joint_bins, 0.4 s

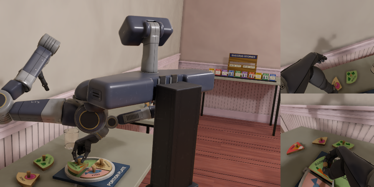R joints 38 65 -106 95 81 -30 26, 414 51 78, -35 46 -82, 79 61 1, 10, tips 15 32 124, 24 58 125, 6 56 125, -10 43 56, -22 42 51. L joints 48 96 -44 102 65 -114 83, 494 230 434, 20 -26 -94, -80 -60 0, 96, tips 15 12 123, 21 -106 124, 4 -106 125, -13 -107 122, -28 -104 102. Torso joints 663. Base. Camera -729 762 716, 71 -67 -22, -68 -73 5

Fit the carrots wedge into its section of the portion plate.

126 128 126 128 116 128 142 0 128 128 128 128 128 128 128 128 128 128 128 128 128 128 128 128 128 128 128 128 128 128 255 128 128 128 128 128 128 128 128 128 128 128 128 128 128 128 128 128 128 128
